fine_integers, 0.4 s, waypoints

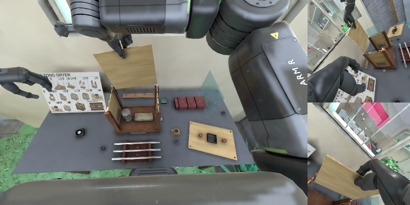R 499 112 461, 19 -15 -97, 98 -1 19, 1, tips 15 39 125, 24 54 126, 6 56 125, -10 43 56, -22 42 51. L 379 449 372, 12 -17 -98, -56 80 -20, 40, tips 15 -19 124, 24 -74 126, 6 -74 125, -10 -40 66, -22 -39 60. Base. Head -2 54. Camera 66 2 713, 59 -2 -81, -3 -100 0
49897,11233,46053,20759,20256,469,53,1466,3935,12510,2394,5410,12589,632,5567,12509,-989,4295,5605,-2175,4159,5070,37928,44932,37229,-9241,29214,-3004,3963,1534,-1944,12444,2388,-7421,12594,617,-7393,12525,-996,-3987,6620,-2159,-3931,5973,0,0,0,-337,9413

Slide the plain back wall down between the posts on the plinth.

50317,11819,46053,20909,20100,411,30,1602,5068,12128,2254,4820,12381,563,5092,12322,-1001,4319,5598,-2135,4161,5060,37966,44979,37218,-9124,29245,-3002,4023,1537,-1861,12448,2385,-7427,12592,612,-7355,12523,-1005,-4076,6572,-2138,-3933,5983,-33,-49,-2,-349,9406
